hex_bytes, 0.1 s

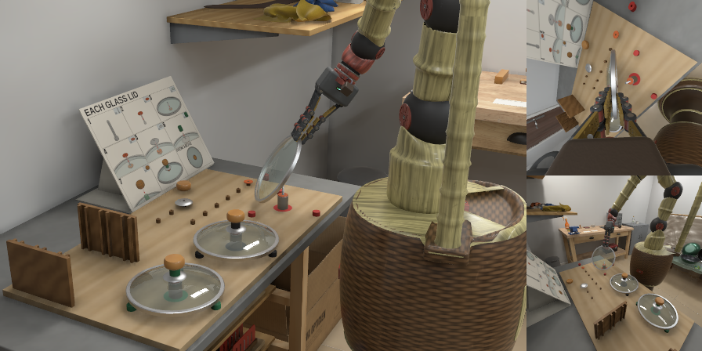R 101 556 1699, -57 82 -8, 81 58 11, 11. Base. Camera 772, 0 37 93, 100 -1 0

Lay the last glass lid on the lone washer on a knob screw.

80391481E90A7F97FAFF4800800800
